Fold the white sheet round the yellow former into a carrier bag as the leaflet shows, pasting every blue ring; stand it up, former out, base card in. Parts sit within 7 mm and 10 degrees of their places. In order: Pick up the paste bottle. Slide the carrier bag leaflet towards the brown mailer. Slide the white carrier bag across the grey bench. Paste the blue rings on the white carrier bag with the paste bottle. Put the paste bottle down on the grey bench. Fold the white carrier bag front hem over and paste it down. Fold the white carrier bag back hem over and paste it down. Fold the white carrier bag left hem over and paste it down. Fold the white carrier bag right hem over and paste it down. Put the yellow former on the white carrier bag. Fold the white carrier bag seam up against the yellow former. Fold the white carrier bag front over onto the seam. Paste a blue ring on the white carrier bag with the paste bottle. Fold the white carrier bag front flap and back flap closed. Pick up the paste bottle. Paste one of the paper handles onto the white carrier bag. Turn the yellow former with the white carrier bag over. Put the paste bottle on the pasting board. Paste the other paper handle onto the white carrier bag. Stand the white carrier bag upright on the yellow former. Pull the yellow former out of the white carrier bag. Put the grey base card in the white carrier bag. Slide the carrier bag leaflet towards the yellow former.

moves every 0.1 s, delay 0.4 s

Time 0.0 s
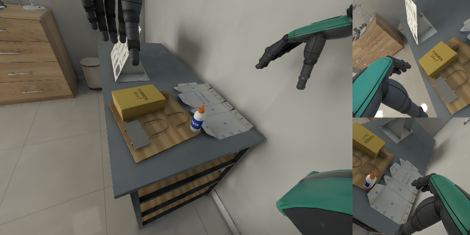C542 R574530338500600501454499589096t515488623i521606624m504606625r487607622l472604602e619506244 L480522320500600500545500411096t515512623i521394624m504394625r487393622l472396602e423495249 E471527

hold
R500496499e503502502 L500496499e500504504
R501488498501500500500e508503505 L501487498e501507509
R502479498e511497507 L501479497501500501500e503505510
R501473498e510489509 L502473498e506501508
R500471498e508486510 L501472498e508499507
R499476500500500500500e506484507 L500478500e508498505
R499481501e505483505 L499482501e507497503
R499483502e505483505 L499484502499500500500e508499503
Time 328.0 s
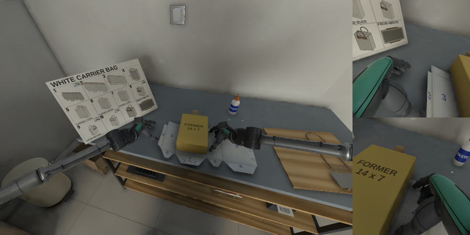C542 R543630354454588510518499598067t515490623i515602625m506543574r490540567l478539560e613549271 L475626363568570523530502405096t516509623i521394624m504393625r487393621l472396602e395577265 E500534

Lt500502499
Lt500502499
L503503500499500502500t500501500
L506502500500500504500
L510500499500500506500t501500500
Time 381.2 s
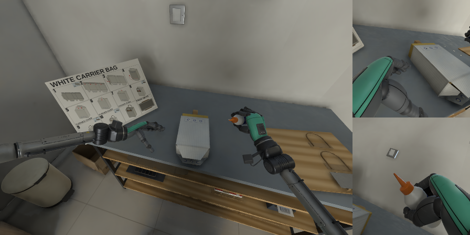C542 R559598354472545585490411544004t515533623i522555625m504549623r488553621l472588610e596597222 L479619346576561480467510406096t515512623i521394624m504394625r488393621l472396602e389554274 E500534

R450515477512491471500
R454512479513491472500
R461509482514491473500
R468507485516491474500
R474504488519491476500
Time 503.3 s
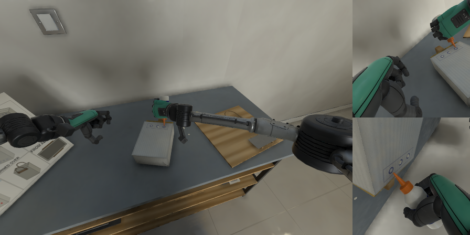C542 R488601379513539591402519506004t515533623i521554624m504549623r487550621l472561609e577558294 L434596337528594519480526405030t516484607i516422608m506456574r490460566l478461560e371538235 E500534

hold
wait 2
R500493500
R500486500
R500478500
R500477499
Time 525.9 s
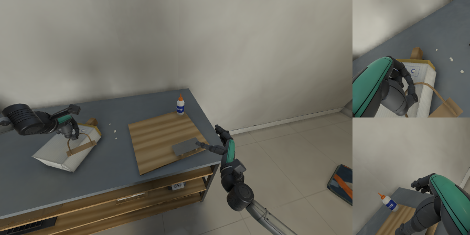C542 R532604337439517577577488563096t515491624i521602625m504602625r488603622l472602604e598595223 L400607342508600504543501410000t518461606i519446608m507456565r490458557l479459552e372538241 E500534

B479552452
B479552451
B478551451
B478551452
B479550453
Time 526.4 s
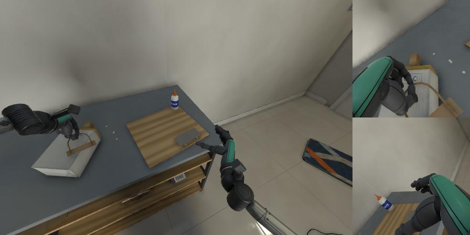C542 R532604337439517577577488563096t515491624i521602625m504602625r488603622l472602604e595595220 L400607342508600504543501410000t518461606i519446608m507456565r490458557l479459552e369538242 E500534

B480549453
B480547455
B481546457
B482544459
B483542460
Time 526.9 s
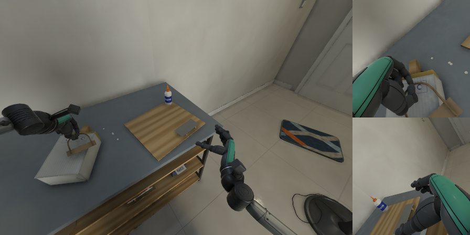C542 R532604338439517577577488563096t515491624i521602625m504602625r488603622l472602604e596595220 L400607342508600504543501410000t518461606i519446608m507456565r490458557l479459552e370538243 E500534

B483539463
B484536466
B486533468
B487530471
B488526475
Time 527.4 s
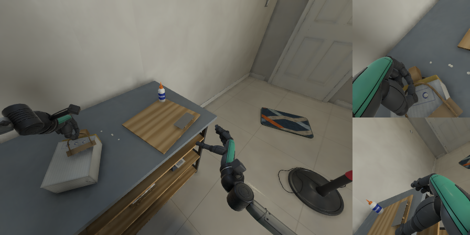C542 R532604338439517577577488563096t515491624i521602625m504602625r488603622l472602604e596595221 L400607342508600504543501410000t518461606i519446608m507456565r490458557l479459552e370538242 E500534

B490523478
B492519482
B493515486
B495511489
B497508492
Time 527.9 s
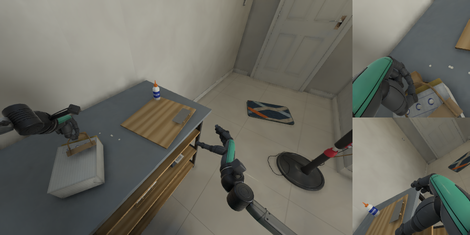C542 R532604337439517577577488563096t515491624i521602625m504602625r488603622l472602604e597595222 L400607342508600504543500410000t518461606i519446608m507456565r490458557l479459552e371538242 E500534

hold
hold
hold
hold
hold
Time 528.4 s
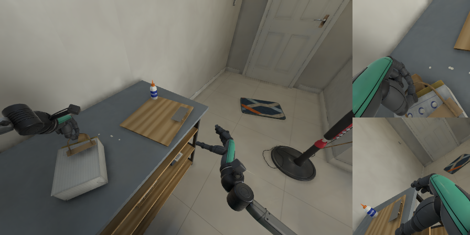C542 R532604338439517577577488563096t515491624i521602625m504602625r488603622l472602604e598595223 L400607342508600504543501410000t518461606i519446608m507456565r490458557l479459552e372538241 E500534

L500500498
L501499497500499500500
L502499497
hold
hold
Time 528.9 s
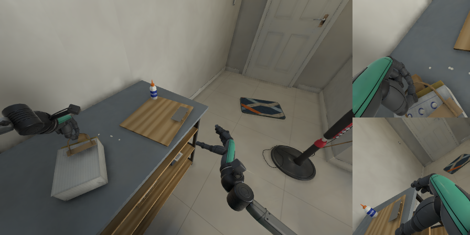C542 R532604337439517577577488563096t515491624i521602625m504602625r488603622l472602604e598595223 L400607342508600504543501410000t518460606i519446608m507456565r490458557l479459552e372538241 E500534

hold
E509500
E533500
E565500
E591500
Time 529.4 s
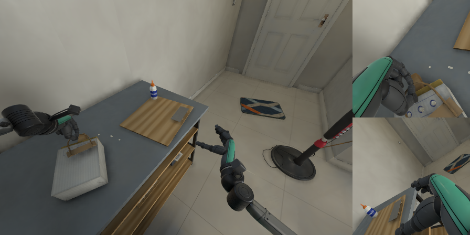C542 R532604337439517577577488563096t515491624i521602625m504602625r488603622l472602604e598595223 L400607341508600504544501410000t518461606i519446608m507456565r490458557l479459552e372538241 E500534

E601500
E588500
E558500
hold
hold
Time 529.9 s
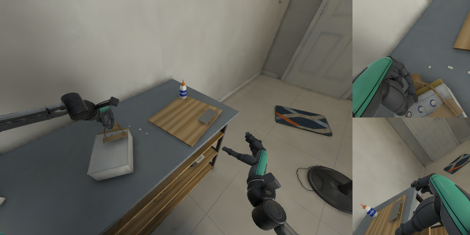C542 R569604318472517594594488531096t515491624i521602625m504602625r488603622l472602604e588595187 L447607369509600501508501400000t518460606i519446608m507456565r490458557l479459552e384539286 E522534

hold
hold
hold
hold
L499500506501505498500
